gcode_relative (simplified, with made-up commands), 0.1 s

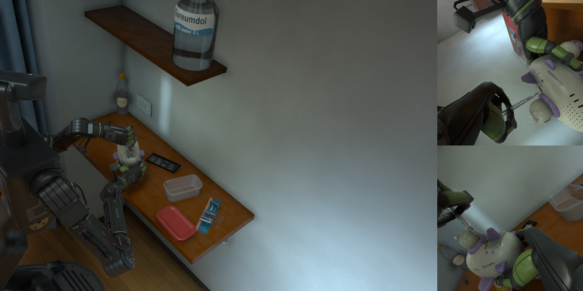R 463 20 81, 44 88 -20, 89 -45 -1, 73, tips 15 3 125, 21 92 126, 4 90 125, -12 85 121, -28 104 102. L 483 29 226, 96 20 -22, -18 98 10, 0, tips 18 -39 106, 19 -55 107, 7 -46 61, -10 -44 55, -22 -43 50. Base. Camera -292 -1062 1271, 61 49 -62, 71 -70 14

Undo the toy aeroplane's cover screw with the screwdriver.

T1 G91 G1 X0.0 Y0.0 Z0.0 A0.0 B0.0 C0.0 S58.4
T2 G91 G1 X-0.7 Y-1.3 Z-1.1 A0.4 B0.1 C-7.3 S0.5
T2 M100 (thumb) 1.0 -2.7 -2.9
T2 M100 (index) 1.0 2.1 -3.0
T2 M100 (middle) 0.0 1.0 1.5
T2 M100 (ring) 0.4 0.7 1.1
